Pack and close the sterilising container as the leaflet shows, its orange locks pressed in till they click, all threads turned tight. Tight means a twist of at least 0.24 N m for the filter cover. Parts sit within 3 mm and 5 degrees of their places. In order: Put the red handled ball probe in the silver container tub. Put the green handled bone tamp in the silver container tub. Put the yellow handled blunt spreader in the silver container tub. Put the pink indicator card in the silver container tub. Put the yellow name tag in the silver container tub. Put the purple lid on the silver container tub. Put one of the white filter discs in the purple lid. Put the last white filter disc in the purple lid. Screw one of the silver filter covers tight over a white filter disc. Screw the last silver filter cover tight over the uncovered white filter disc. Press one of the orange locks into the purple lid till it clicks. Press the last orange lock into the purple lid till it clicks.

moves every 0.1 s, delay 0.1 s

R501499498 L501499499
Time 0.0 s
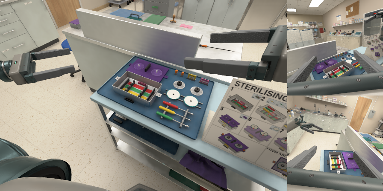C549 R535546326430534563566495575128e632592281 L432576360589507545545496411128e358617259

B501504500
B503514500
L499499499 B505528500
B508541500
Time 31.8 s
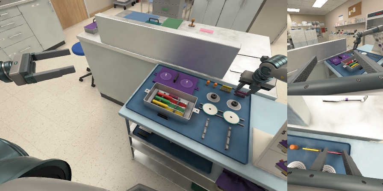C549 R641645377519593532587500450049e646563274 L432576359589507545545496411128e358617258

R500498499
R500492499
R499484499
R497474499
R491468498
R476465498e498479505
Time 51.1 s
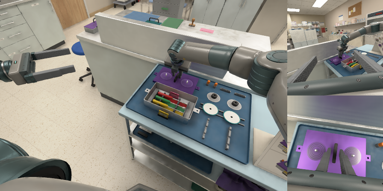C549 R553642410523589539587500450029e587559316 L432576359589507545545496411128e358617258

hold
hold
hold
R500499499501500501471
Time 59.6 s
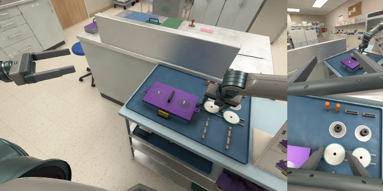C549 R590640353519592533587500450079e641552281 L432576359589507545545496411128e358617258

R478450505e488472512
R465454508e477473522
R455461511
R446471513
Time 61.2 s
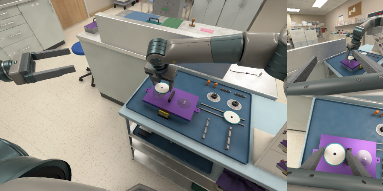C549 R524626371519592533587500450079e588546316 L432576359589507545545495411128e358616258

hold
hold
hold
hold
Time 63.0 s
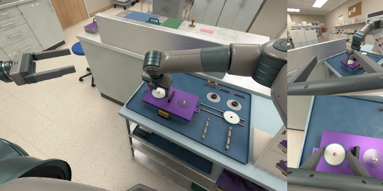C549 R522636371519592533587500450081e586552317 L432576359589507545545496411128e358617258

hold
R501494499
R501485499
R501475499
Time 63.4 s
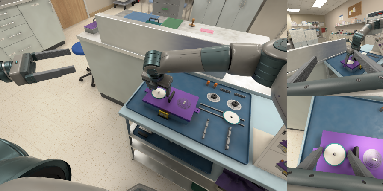C549 R522634371519592533587500450088e586551317 L432576359589507545545496411128e358617258

R502468498
R510469495
R525475490
R542484485e538485486
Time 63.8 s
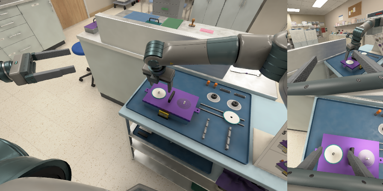C549 R524625371519592534587500450088e587546316 L432576359589507545545496411128e358617258

R556493480
R564500478500500500503
R567505477
R567508476499500500503
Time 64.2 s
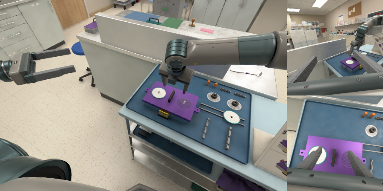C549 R545623364519592534587501450091e608542307 L432576359589507545545496411128e358616258

R567510476e556503465
R566511476e554502462
R567512477
R566513477500500500503
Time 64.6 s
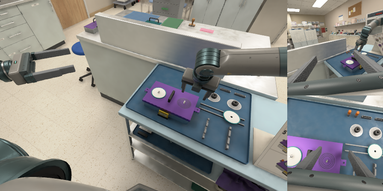C549 R565626357519592533587500451092e623542298 L432576359589507545545496411128e358616258

R567514476
R566515477e543508453
R566516477e539507452
R564516478
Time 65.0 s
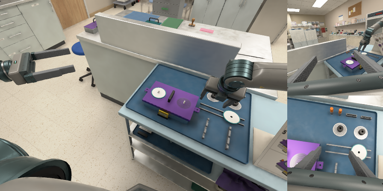C549 R590632348518592534587501451095e643546277 L432575359589507545545496411128e358616259

R563517478
R555516480
R543514484e517507469
R527510490
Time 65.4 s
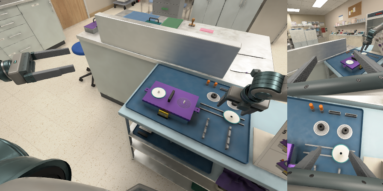C549 R608637342518592533587501451095e652549264 L432575360589507545545496411128e357616259

hold
R504502498
hold
hold
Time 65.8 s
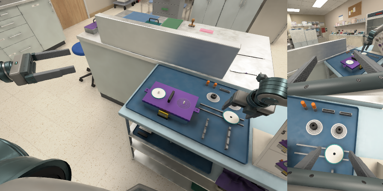C549 R612640341519592533587500451095e655550259 L432576360589507545545496411128e358617259

hold
R500504499
R500510499499500500495
R500517499
R500519499
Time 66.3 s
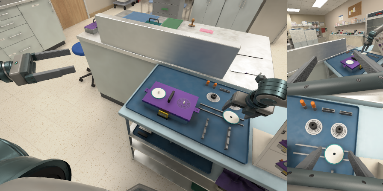C549 R612642341519593533587500450090e655551260 L432576360589507545545496411128e358617259

R500517499
R501512499
R500507499
R500503498
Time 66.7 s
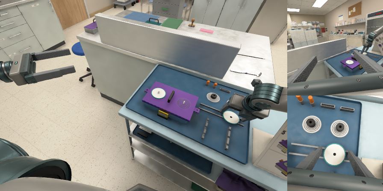C549 R613648341519593532587500450090e654555261 L432576360589507545545496411128e358617259

hold
R500499499501500500485
hold
hold
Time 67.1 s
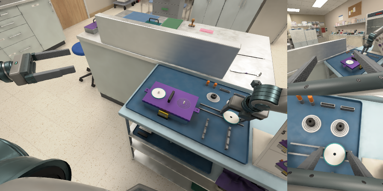C549 R612648341519593533587500450079e654555260 L432576360589507545545496411128e358617259

hold
R500498499
R499493499500500500495
R495486500
R484480503e494489512 Le499499501
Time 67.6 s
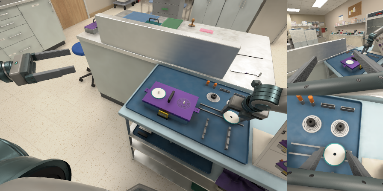C549 R612647341519593533587500450079e654555260 L432576360589507545545496411128e358617258

R470478506e489487521
R457477508e482487532
R449477510e477488538
R444476511e470488544
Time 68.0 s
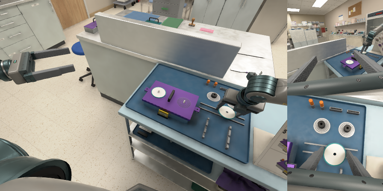C549 R602639343519592533587500450079e651550266 L432575360589507545545496411128e357616259

R443479511e468489544
R442480511e466491543
R442481511e463491542
R441483511e459492542
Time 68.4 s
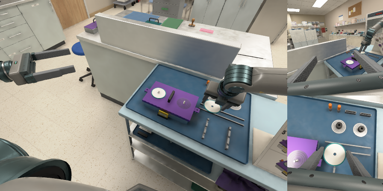C549 R582633347519593533587500450079e641547281 L432576360589507545546496411128e358617258

R441485511e456492541
R443487512
R447490510
R459497507
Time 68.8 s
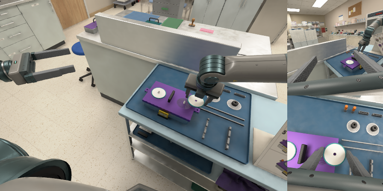C549 R562628352519593533587500450079e627544295 L432576359589507545545496411128e358616258

R472501505
R486503502
hold
hold
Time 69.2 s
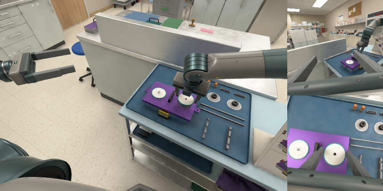C549 R553628354519593533587500450079e617545302 L432576359589507545545495411128e358616258

hold
hold
R501505499
R501510498
R501514498
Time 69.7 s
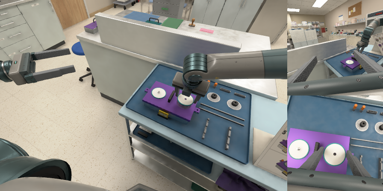C549 R553629354519593533587500450079e617546302 L432576359589507545545496411128e358616258

R501513498
R501512499e497505502
R500511499e497504502
R500508499e497504502
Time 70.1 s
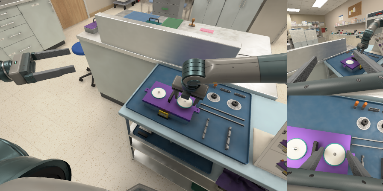C549 R553633354519593533587500450079e617548303 L432576359589507545545496411128e358616258

hold
hold
hold
hold
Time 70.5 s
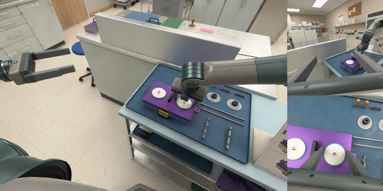C549 R553635354519593533587500450079e616549303 L432576359589507545545496411128e358616258

R501499499500500500510
R501499499500500500509
hold
hold
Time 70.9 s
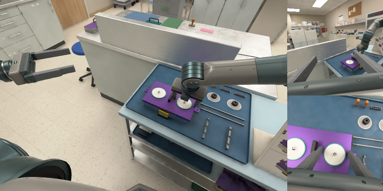C549 R553635354519593533587500450088e617549303 L432576359589507545545496411128e358616258

R500498499
R500490499
R500482499500499500500
R502475499498493498500
